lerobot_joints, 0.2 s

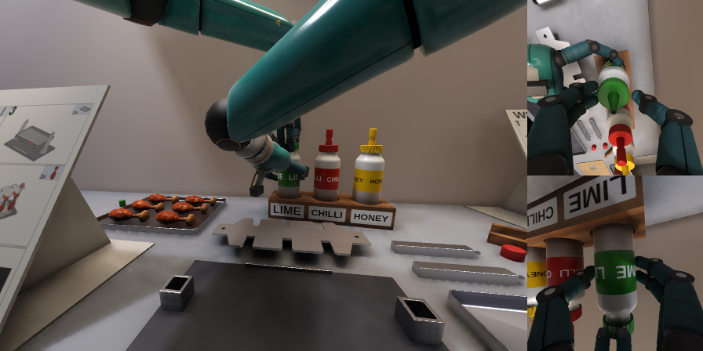R joints 119 -11 -97 53 41 -72 15, 571 270 106, 89 8 -46, -8 100 2, 50, tips 0 -34 145, 12 34 146, -12 34 147. L joints 122 64 -99 73 -67 87 43, 583 269 182, 0 0 -100, 98 21 0, 47, tips 0 32 145, 12 -32 146, -12 -31 146. Torso joints 444. Base. Head 37 11. Camera 180 56 190, 79 59 -19, 60 -80 0
{"right_j1.pos": 119.0, "right_j2.pos": -10.7, "right_j3.pos": -97.0, "right_j4.pos": 53.3, "right_j5.pos": 41.1, "right_j6.pos": -72.3, "right_j7.pos": 14.7, "right_grip.pos": 40, "right_thumb_x.pos": 0.0, "right_thumb_y.pos": -33.9, "right_thumb_z.pos": 145.0, "right_index_x.pos": 11.5, "right_index_y.pos": 33.6, "right_index_z.pos": 146.5, "right_middle_x.pos": -11.5, "right_middle_y.pos": 33.6, "right_middle_z.pos": 146.7, "left_j1.pos": 121.7, "left_j2.pos": 63.6, "left_j3.pos": -98.7, "left_j4.pos": 72.7, "left_j5.pos": -66.5, "left_j6.pos": 86.7, "left_j7.pos": 43.2, "left_grip.pos": 37, "left_thumb_x.pos": 0.0, "left_thumb_y.pos": 32.3, "left_thumb_z.pos": 145.2, "left_index_x.pos": 11.5, "left_index_y.pos": -31.5, "left_index_z.pos": 146.5, "left_middle_x.pos": -11.5, "left_middle_y.pos": -31.4, "left_middle_z.pos": 146.1, "t1.pos": 444.4, "forward.pos": 0.0, "left.pos": 0.0, "turn_left.pos": 0.0, "pan.pos": 36.7, "tilt.pos": 11.0}

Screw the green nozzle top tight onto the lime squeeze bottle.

{"right_j1.pos": 118.8, "right_j2.pos": -10.8, "right_j3.pos": -97.0, "right_j4.pos": 53.1, "right_j5.pos": 41.2, "right_j6.pos": -72.2, "right_j7.pos": 14.7, "right_grip.pos": 28, "right_thumb_x.pos": 0.0, "right_thumb_y.pos": -17.5, "right_thumb_z.pos": 141.1, "right_index_x.pos": 11.5, "right_index_y.pos": 21.0, "right_index_z.pos": 144.2, "right_middle_x.pos": -11.5, "right_middle_y.pos": 20.2, "right_middle_z.pos": 144.3, "left_j1.pos": 123.2, "left_j2.pos": 63.3, "left_j3.pos": -101.8, "left_j4.pos": 72.6, "left_j5.pos": -64.8, "left_j6.pos": 85.2, "left_j7.pos": 71.5, "left_grip.pos": 37, "left_thumb_x.pos": 0.0, "left_thumb_y.pos": 32.7, "left_thumb_z.pos": 145.2, "left_index_x.pos": 11.5, "left_index_y.pos": -31.2, "left_index_z.pos": 146.5, "left_middle_x.pos": -11.5, "left_middle_y.pos": -30.8, "left_middle_z.pos": 146.1, "t1.pos": 444.9, "forward.pos": 0.0, "left.pos": 0.0, "turn_left.pos": 0.0, "pan.pos": 36.7, "tilt.pos": 11.0}
